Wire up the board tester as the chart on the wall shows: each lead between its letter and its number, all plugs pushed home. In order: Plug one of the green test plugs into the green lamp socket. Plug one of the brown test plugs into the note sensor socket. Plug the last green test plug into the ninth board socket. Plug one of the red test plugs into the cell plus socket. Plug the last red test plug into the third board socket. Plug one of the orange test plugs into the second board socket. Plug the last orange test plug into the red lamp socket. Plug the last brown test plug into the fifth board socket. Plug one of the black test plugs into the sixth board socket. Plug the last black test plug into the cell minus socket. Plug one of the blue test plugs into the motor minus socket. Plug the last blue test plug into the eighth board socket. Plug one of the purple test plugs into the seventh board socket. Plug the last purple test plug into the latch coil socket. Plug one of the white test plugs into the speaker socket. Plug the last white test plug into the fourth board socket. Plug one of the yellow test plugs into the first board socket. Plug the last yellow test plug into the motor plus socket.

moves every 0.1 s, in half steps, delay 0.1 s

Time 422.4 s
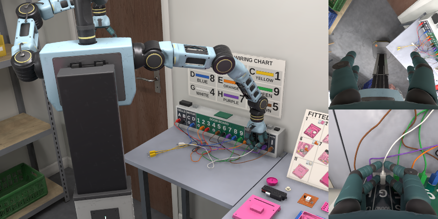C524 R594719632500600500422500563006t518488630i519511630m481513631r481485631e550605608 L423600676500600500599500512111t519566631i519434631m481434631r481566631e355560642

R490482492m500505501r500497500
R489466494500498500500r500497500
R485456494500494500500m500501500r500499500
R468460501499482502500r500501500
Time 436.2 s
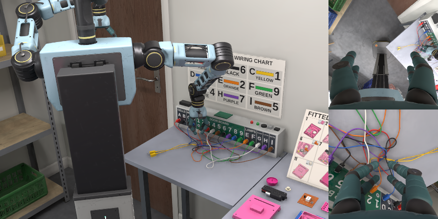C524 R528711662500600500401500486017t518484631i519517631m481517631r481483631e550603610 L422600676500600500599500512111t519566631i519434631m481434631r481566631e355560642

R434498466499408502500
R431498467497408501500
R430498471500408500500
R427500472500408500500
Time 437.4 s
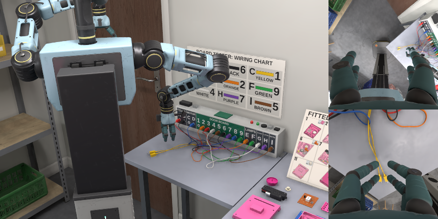C524 R491711648500600499524499403017t518484631i519517631m481517631r481483631e546617612 L422600676500600500599500512111t519566631i519434631m481434631r481566631e355560642

R421502477500420500500
R433506479500432500500
R453508484500454500500
R472506489499472502500
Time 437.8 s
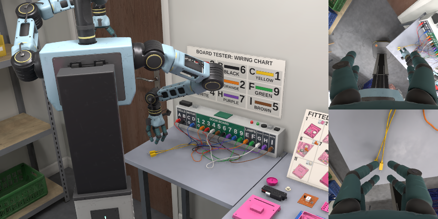C524 R478711644501600499567499426017t518484631i519517631m481516631r481483631e541627615 L422600676500600500599500512111t519566631i519434631m481434631r481566631e355560642

R487504495
hold
hold
hold
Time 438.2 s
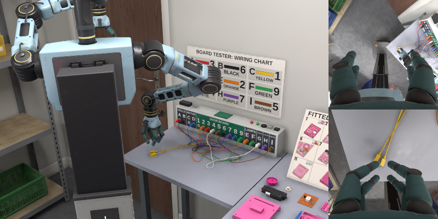C524 R474712643500600499576499435017t518484631i519517631m481516631r481483631e539629616 L422600676500600500599500512111t519566631i519434631m481434631r481566631e355560642

R499498497502504501500
R500500496503512499500
R500504494503530499500
R503510493500546500500
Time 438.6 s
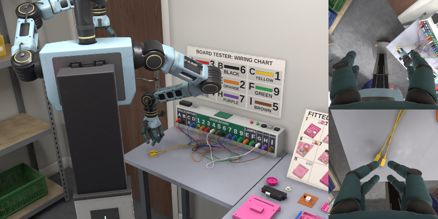C524 R474712643500600500573500432017t518484631i519517631m481516631r481483631e539629615 L422600676500600500599500512111t519566631i519434631m481434631r481566631e355560642

R503522493500558500500
R504534491500560500500
R501548492503548499500
R500558494503530499500
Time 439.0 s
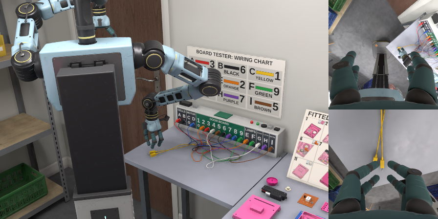C524 R475717642500600500548500412017t518484631i519517631m481516631r481483631e539631613 L422600676500600500599500512111t519566631i519434631m481434631r481566631e355560642

R498560495
R499554497500506500500
R499538497
R499522497
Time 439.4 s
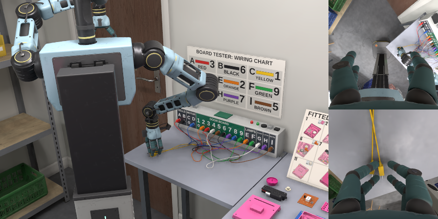C524 R475727642500600500539500408017t518484631i519517631m481516631r481483631e536636612 L422600676500600500599500512111t519566631i519434631m481434631r481566631e355560642

hold
R501502498
R504500501
R509500505
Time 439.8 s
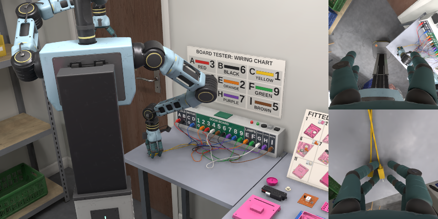C524 R475729642500600500539500408017t518484631i519517631m481516631r481483631e535637612 L422600676500600500599500512111t519566631i519434631m481434631r481566631e355560642

R512498507
R514498508
R512500507
R509502505
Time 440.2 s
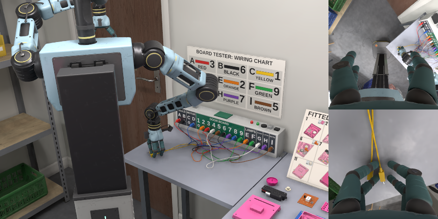C524 R477729643500600500539500408017t518484631i519517631m481516631r481484631e536636612 L422600676500600500599500512111t519566631i519434631m481434631r481566631e355560642

hold
hold
hold
Rt500504500i500495500m500495500r500505500
hold
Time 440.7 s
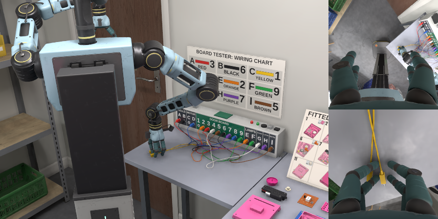C524 R478729644500600500539500408017t518484631i519517631m481516631r481484631e536636612 L422600676500600500599500512111t519566631i519434631m481434631r481566631e355560642

Rt500504500i500495500m500495500r500505500
Rt500504500i500495500m500495500r500505500
Rt500504500i500495500m500500499r500500499
Rt500504500i500495500m500500499r500500499
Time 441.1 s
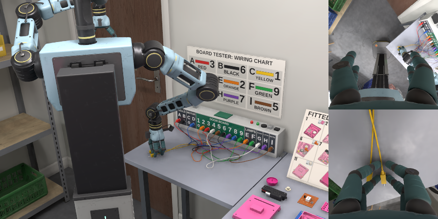C524 R478729644500600500539500408007t518489631i519511631m481513632r481487632e536636612 L422600676500600500599500512111t519566631i519434631m481434631r481566631e355560642

Rt500504500i500495500
Rt500504500i500495500
Rt500505500i500494500
Rt500505500i500493499
